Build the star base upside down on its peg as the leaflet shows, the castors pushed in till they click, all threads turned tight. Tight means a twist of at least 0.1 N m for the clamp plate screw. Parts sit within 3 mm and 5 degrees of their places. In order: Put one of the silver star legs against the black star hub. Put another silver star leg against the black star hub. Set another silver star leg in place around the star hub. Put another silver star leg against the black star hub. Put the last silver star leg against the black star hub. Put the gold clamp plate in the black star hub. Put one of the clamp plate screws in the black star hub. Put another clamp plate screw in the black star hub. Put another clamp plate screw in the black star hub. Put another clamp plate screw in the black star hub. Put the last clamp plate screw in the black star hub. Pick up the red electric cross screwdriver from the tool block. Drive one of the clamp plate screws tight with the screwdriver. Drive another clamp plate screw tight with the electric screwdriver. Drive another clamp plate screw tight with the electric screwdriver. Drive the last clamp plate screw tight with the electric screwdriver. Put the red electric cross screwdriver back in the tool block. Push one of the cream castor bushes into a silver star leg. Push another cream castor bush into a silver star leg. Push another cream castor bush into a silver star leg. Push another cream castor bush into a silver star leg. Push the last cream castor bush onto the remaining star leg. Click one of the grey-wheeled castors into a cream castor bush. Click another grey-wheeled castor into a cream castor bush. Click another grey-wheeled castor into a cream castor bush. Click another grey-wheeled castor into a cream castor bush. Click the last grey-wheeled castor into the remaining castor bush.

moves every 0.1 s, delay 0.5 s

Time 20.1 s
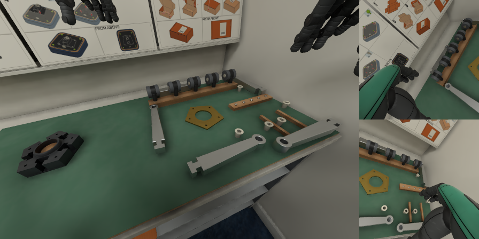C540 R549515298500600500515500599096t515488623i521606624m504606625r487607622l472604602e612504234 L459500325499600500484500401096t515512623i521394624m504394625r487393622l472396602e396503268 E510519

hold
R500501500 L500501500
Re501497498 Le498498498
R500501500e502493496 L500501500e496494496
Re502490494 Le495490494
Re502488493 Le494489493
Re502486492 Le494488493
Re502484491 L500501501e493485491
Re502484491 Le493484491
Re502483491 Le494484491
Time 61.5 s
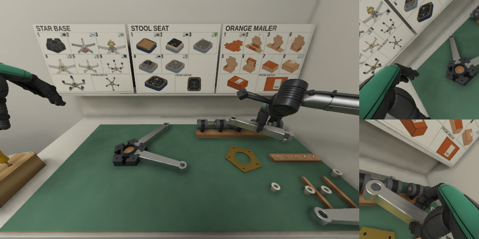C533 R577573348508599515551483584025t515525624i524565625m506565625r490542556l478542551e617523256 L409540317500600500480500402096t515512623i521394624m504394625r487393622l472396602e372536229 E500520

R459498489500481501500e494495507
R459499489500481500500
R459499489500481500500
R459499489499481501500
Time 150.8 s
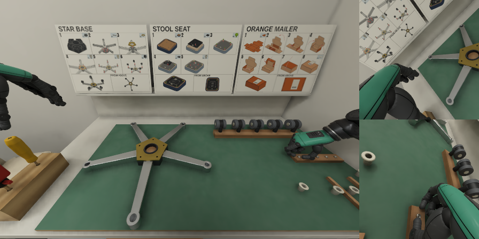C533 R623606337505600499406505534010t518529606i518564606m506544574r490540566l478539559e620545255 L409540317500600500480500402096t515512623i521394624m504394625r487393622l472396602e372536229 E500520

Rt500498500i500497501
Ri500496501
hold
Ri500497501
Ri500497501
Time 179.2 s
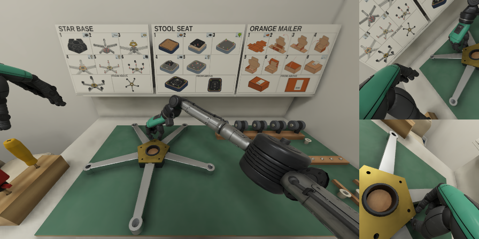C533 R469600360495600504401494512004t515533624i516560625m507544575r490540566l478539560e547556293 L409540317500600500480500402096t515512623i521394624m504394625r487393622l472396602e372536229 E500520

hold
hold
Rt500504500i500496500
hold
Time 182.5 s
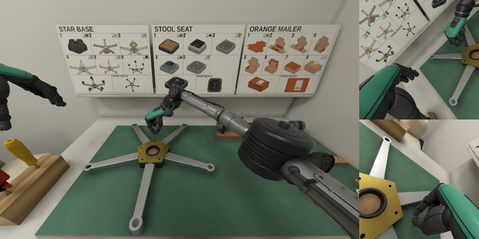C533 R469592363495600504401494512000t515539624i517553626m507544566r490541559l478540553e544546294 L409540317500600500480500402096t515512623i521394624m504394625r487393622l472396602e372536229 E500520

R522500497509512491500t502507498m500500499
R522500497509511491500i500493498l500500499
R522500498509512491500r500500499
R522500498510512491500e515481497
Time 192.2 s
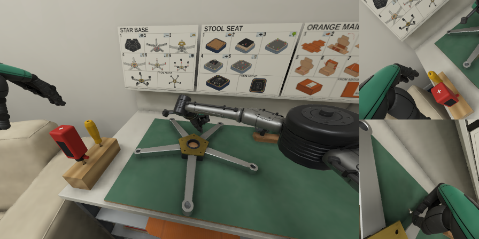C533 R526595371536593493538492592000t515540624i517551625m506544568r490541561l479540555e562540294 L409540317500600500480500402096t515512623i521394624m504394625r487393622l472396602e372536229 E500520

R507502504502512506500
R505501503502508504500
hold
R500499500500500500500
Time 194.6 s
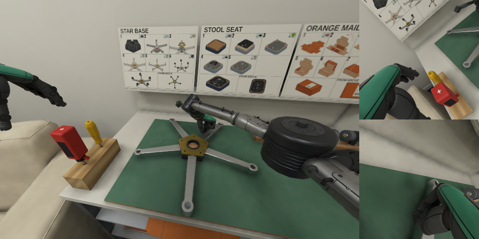C533 R531604377510599489575500566000t515541623i517549624m506544568r490541560l479540555e556546295 L409540317500600500480500402096t515512623i521394624m504394625r487393622l472396602e372536229 E500520

R493500509501497501500t501505499i500494498
R492500508501496501500t502506498i501493497m500500499r499501499l500501499
R492499508501495500500i501494498
R492499507501493501500t502506498i501495498
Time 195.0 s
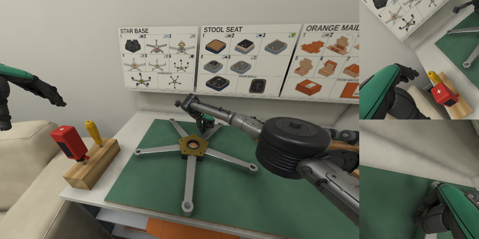C533 R530604379510599488573500568000t514541624i517550625m506544568r490541560l479540555e552547294 L409540317500600500480500402096t515512623i521394624m504394625r487393622l472396602e372536229 E500520

R490499505501491501500t502507498i501494498
R490499504501490501500
R489500503501489502500t502508498i501492498m500501499r500500499l501500499
R490500502501488502500
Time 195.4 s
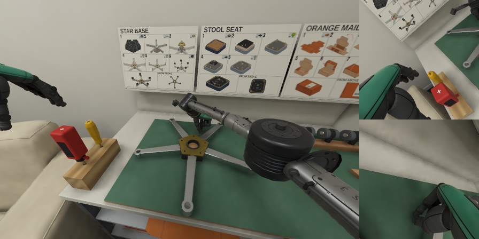C533 R527604383510599490569500572000t514540624i517550625m506544567r490541560l479540555e545547294 L409540317500600500480500402096t515512623i521394624m504394625r487393622l472396602e372536229 E500520

R490500502501487502500m500501498r500501498
R489499503502487502500t501504499i500499499m501500500r500501500
R489499503501488502500t501503499i500501500m500499503r500499503l500499502
R489500502501488502500m500499506r500498505l500499504e509497501
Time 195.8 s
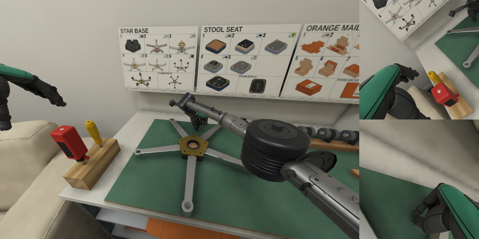C533 R522604385510599492560500580000t514540624i517551625m506544567r490542559l478541554e544547294 L409540317500600500480500402096t515512623i521394624m504394625r487393622l472396602e372536229 E500520

R491500502501489502500t501503499i500501500m500499506r500499505l500499505
R495495501501493502500m500500505r500500504l501499504
R497488500500497501500t501504499
R499484500
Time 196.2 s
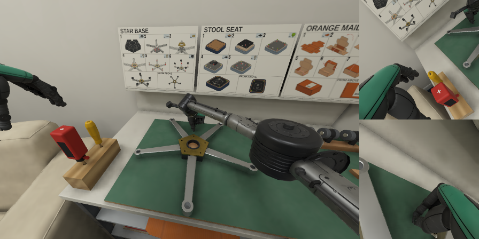C533 R518604386509600496544500590000t514539625i517549625m506545565r490542558l479541553e550547294 L409540317500600500480500402096t515512623i521394624m504394625r487393622l472396602e372536229 E500520

R500483500
R501488500
hold
hold
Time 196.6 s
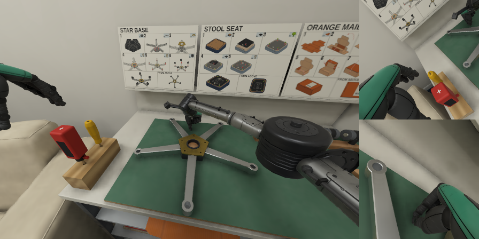C533 R514603387507600498530500595000t514538625i517550625m506543572r490541564l478540558e553546294 L409540317500600500480500402096t515512623i521394624m504394625r487393622l472396602e372536229 E500520

hold
Rt501503499
R499499499
hold
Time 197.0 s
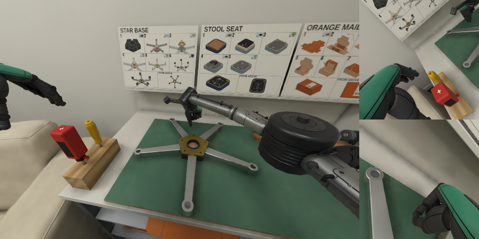C533 R514597387507600498529500596000t514539625i517550625m506544573r490541565l479539559e554543295 L409540317500600500480500402096t515512623i521394624m504394625r487393622l472396602e372536229 E500520

R499500500t501504499
Ri500501500
hold
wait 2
Ri500502500
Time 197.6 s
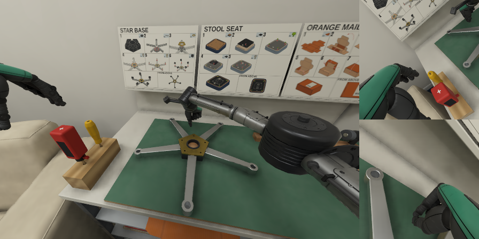C533 R513596387506600498529500596000t514538625i517549625m506544573r490541565l479539559e554543295 L409540317500600500480500402096t515512623i521394624m504394625r487393622l472396602e372536229 E500520

hold
Rt501503499
hold
hold
Rt501504499
Ri500501500m500500499l500500499
hold
Rr500500499
hold
Ri500502500
hold
Rt501503499
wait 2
Rt501504499
Ri500501500
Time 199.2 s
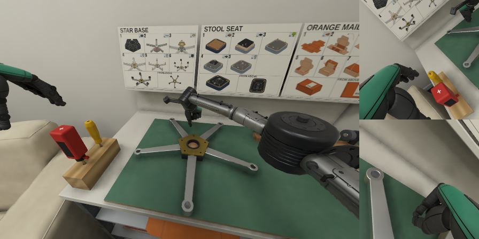C533 R513597387507600498529500596000t514538624i518549625m506544572r490541564l479539558e553543295 L409540317500600500480500402096t515512623i521394624m504394625r487393622l472396602e372536229 E500520

hold
hold
Ri500502500
hold
Ri500502500
hold
Rt501503499
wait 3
Rm500500499
Rr500500499l500500499
hold
R504499497500503499500
R510499494499507498500
R514499492498510497500
R516499490497511496500
R517499490497512495500i500502500
R517499490498512495500i500502500
R516499490498512496500i500502500
R517499490497512496500i500502500
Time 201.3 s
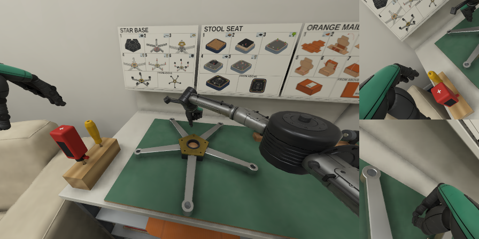C533 R515597386508600497534500594000t514538624i518549625m506544571r490541563l478539557e554543295 L409540317500600500480500402096t515512623i521394624m504394625r487393622l472396602e372536229 E500520

R517499490497512496500i500502500
R516499490497511496500t500504498i500502500
R513501492498509496500i500502500
R507505496499505498500
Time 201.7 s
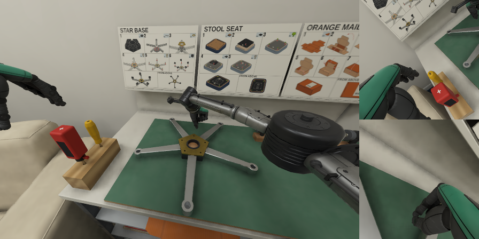C533 R523596382513599492550501587000t514538624i518549625m506544571r490541563l478539557e555543295 L409540317500600500480500402096t515512623i521394624m504394625r487393622l472396602e372536229 E500520

R503509498499502499500t501505499i500501500m500500499r500500499l501501499
R501510499m500500498r500500498
R501510499t501506498i501498499m500500497l500501498e499501500
Rt500504499i500501500r500501498e500498500
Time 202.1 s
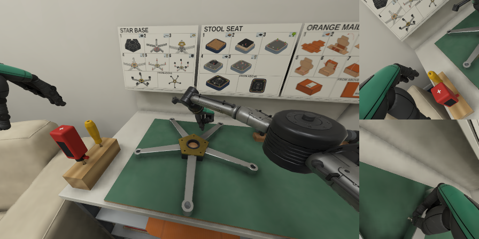C533 R530596377516598486564501577000t514538624i518549625m506544571r490541563l478539557e556543295 L409540317500600500480500402096t515512623i521394624m504394625r487393622l472396602e372536229 E500520

Rt500503499m500500499
hold
hold
Rt499503498i500502500
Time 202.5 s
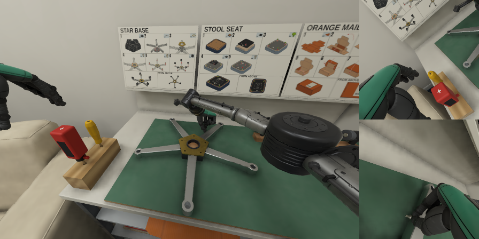C533 R532599376517597484568500573000t515539624i518549625m506544571r490541562l479540556e555544295 L409540317500600500480500402096t515512623i521394624m504394625r487393622l472396602e372536229 E500520

Ri500502500
Ri500502500
Rt499503499i501503500
R500500499500502500500t499498500i500507501m500500502r500500502l501500501
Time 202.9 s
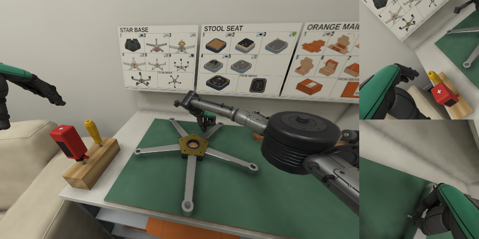C533 R532600376518597484568500573000t515539624i518549625m506544568r490542561l478540555e555543295 L409540317500600500480500402096t515512623i521394624m504394625r487393622l472396602e372535229 E500520

R499501500500503500500t499492500i500513501m500500505r500498503l500500502
R498501501499504499500t499489500i499518502m500500505r500498504
R498501501499504499500t499492501i498512500m500500504r500499503l500500502
R498501500500504499500t500497501i498505500r500500502l500500502
R498501500500503500500t500501501i498499499
R499500500500502500500t501502500i499498499r500500501
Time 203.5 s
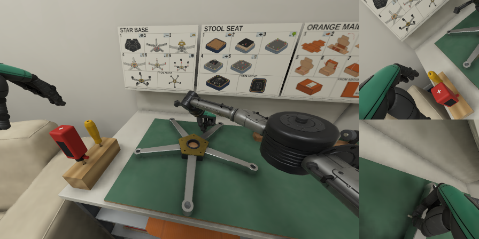C533 R532600376517597483569500572000t515538623i519551626m506544569r490541561l479540555e554544295 L409540317500600500480500402096t515512623i521394624m504394625r487393622l472396602e372535229 E500520

Rt501502500i499498499l501499501
Rl501499501
Rt500501500
Rt500501500
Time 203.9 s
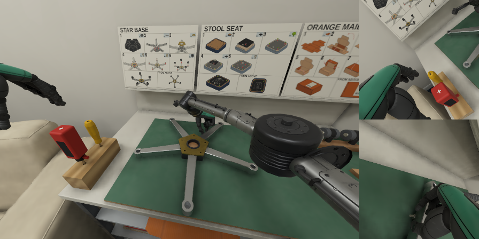C533 R531601376517597481574500568010t514529624i517565627m506544574r490540565l478540558e548545294 L409540317500600500480500402096t515512623i521394624m504394625r487393622l472396602e372535229 E500520

hold
R501499501t500501500
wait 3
R500501500501497499500
R499502500501494498500t500501500
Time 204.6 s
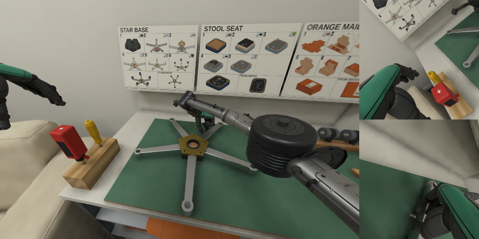C533 R531601376517597481574500567007t515531624i516563626m506544574r490540566l479539559e546545294 L409540317500600500480500402096t515512623i521394624m504394625r487393622l472396602e372535229 E500520

R499503500501491497500
R498504499501490497500
R499504499501493498500
R500504500501496499500
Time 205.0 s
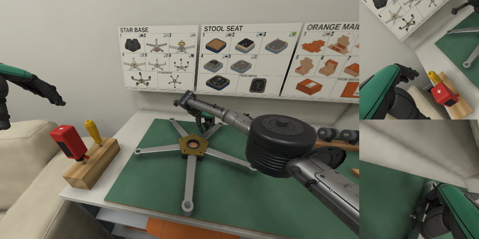C533 R531601377517597481574500567006t515532624i516563626m506544574r490540566l479539559e546545294 L409540317500600500480500402096t515512623i521394624m504394625r487393622l472396602e372536229 E500520

R500504500
R500504500
hold
hold
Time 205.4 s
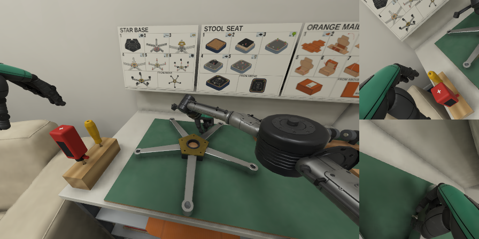C533 R531602377524596485565496576005t515533624i516563626m506544574r490540566l479539559e551545294 L409540317500600500480500402096t515512623i521394624m504394625r487393622l472396602e372536229 E500520

hold
R501502500t502499501
R501500499
Rt502498501
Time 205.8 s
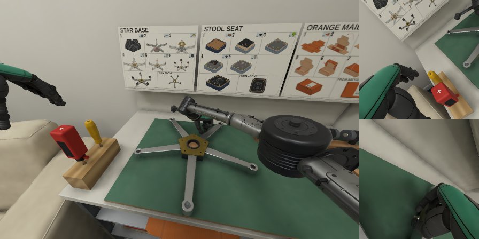C533 R531604377524596487563495578005t514533624i516563626m506544574r490540566l479539559e553546295 L409540317500600500480500402096t515512623i521394624m504394625r487393622l472396602e372536229 E500520

Rt502498501
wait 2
Rt500505500i500497500
hold
Rt500506499i500497500
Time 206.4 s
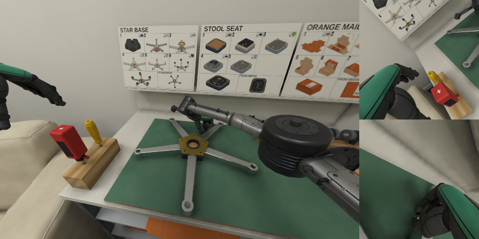C533 R531603377524596487563495578004t515534625i516563626m506544574r490540566l479539559e553545295 L409540317500600500480500402096t515512623i521394624m504394625r487393622l472396602e372536229 E500520

Rt500507499i500496500
Rt500507499
Ri501496500
Rt501504500i501496500
Ri501496500
Rt501501500i500496500
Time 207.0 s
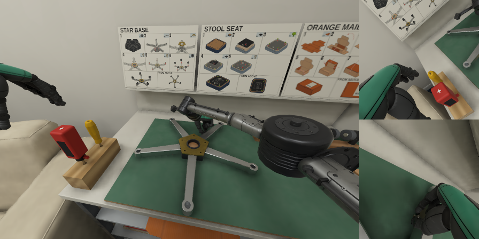C533 R530603377524596487563495578000t514537625i516560626m506544574r490540566l479539559e553545295 L409540317500600500480500402096t515512623i521394624m504394625r487393622l472396602e372536229 E500520

Rt501503499i500498499m500500499r500501499l500500499
Ri500498499m500500497r500501498l500500498
Rt501506499i501496499
Ri500498499m500500497r500500498
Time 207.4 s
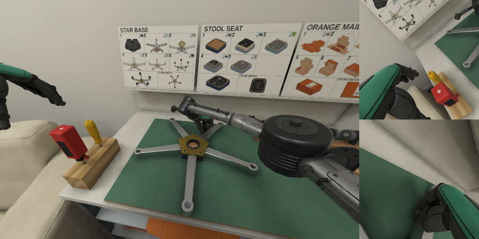C533 R531603377524596487563495578000t514541625i517555626m506544574r490540566l479539559e553546295 L409540317500600500480500402096t515512623i521394624m504394625r487393622l472396602e372536229 E500520

R500501500l500500499
hold
Rr500500499
hold
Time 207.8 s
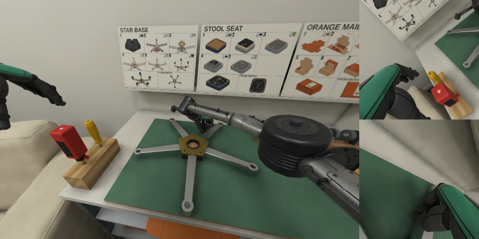C533 R531603377524596487563495577000t515542625i517552626m506544573r490541565l479539558e553546295 L409540317500600500480500402096t515512623i521394624m504394625r487393622l472396602e372536229 E500520

hold
R498501501
R496501502
R495501503
R495501503t502508498i501497499
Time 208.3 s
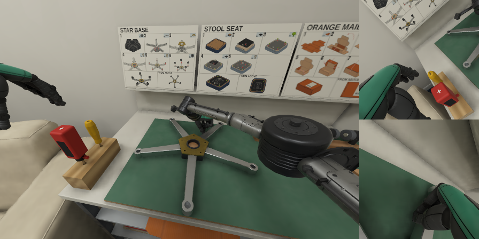C533 R531603377524596487563495577000t514542625i517550625m506544570r490540563l479539557e553546295 L409540317500600500480500402096t515512623i521394624m504394625r487393622l472396602e372536229 E500520

R495500503t502502499i500501500
R494500503t503501499m500500502r500500501l500500501
R495500503t503502499m500500503r500500502l500500502
R495500503r500500503
